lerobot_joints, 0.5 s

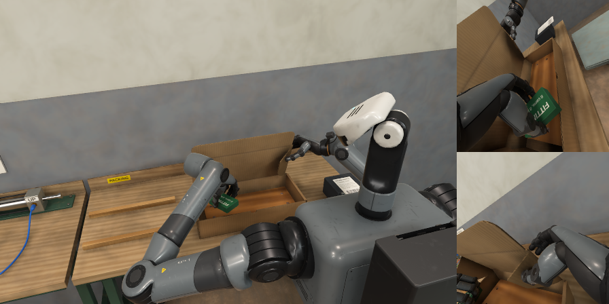R joints 22 33 -14 119 60 -50 56, 601 -50 1070, 3 91 -42, 99 3 15, 46, tips 17 15 124, 26 78 125, 6 78 125, -15 78 121. L joints 15 65 -7 131 77 -73 -16, 503 215 990, 16 7 -98, -48 88 -1, 55, tips 17 -6 124, 26 -78 125, 6 -77 125, -15 -73 120. Torso joints 631. Base. Camera -367 383 1688, 85 -19 -50, -24 -97 -5
{"right_j1.pos": 22.2, "right_j2.pos": 32.7, "right_j3.pos": -14.0, "right_j4.pos": 118.6, "right_j5.pos": 59.7, "right_j6.pos": -50.1, "right_j7.pos": 55.9, "right_grip.pos": 48, "right_thumb_x.pos": 17.2, "right_thumb_y.pos": 15.4, "right_thumb_z.pos": 123.7, "right_index_x.pos": 26.4, "right_index_y.pos": 77.7, "right_index_z.pos": 124.7, "right_middle_x.pos": 5.6, "right_middle_y.pos": 78.1, "right_middle_z.pos": 124.9, "right_ring_x.pos": -15.4, "right_ring_y.pos": 77.8, "right_ring_z.pos": 120.7, "left_j1.pos": 15.4, "left_j2.pos": 64.9, "left_j3.pos": -7.2, "left_j4.pos": 131.4, "left_j5.pos": 77.2, "left_j6.pos": -73.1, "left_j7.pos": -16.1, "left_grip.pos": 57, "left_thumb_x.pos": 16.9, "left_thumb_y.pos": -6.2, "left_thumb_z.pos": 124.0, "left_index_x.pos": 26.4, "left_index_y.pos": -78.2, "left_index_z.pos": 124.6, "left_middle_x.pos": 5.6, "left_middle_y.pos": -77.1, "left_middle_z.pos": 125.0, "left_ring_x.pos": -14.9, "left_ring_y.pos": -73.1, "left_ring_z.pos": 120.5, "t1.pos": 631.0, "forward.pos": 0.0, "left.pos": 0.0, "turn_left.pos": 0.0}

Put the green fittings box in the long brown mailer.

{"right_j1.pos": 22.2, "right_j2.pos": 32.6, "right_j3.pos": -14.1, "right_j4.pos": 118.7, "right_j5.pos": 59.5, "right_j6.pos": -50.1, "right_j7.pos": 56.1, "right_grip.pos": 46, "right_thumb_x.pos": 18.5, "right_thumb_y.pos": 17.1, "right_thumb_z.pos": 123.8, "right_index_x.pos": 26.4, "right_index_y.pos": 77.7, "right_index_z.pos": 124.7, "right_middle_x.pos": 5.6, "right_middle_y.pos": 78.4, "right_middle_z.pos": 124.4, "right_ring_x.pos": -15.0, "right_ring_y.pos": 78.0, "right_ring_z.pos": 120.8, "left_j1.pos": 24.7, "left_j2.pos": 57.3, "left_j3.pos": -23.0, "left_j4.pos": 123.6, "left_j5.pos": 66.2, "left_j6.pos": -69.0, "left_j7.pos": -14.2, "left_grip.pos": 42, "left_thumb_x.pos": 17.8, "left_thumb_y.pos": -19.2, "left_thumb_z.pos": 123.9, "left_index_x.pos": 25.6, "left_index_y.pos": -71.6, "left_index_z.pos": 124.1, "left_middle_x.pos": 5.6, "left_middle_y.pos": -71.3, "left_middle_z.pos": 123.8, "left_ring_x.pos": -15.2, "left_ring_y.pos": -72.7, "left_ring_z.pos": 120.4, "t1.pos": 631.1, "forward.pos": 0.0, "left.pos": 0.0, "turn_left.pos": 0.0}
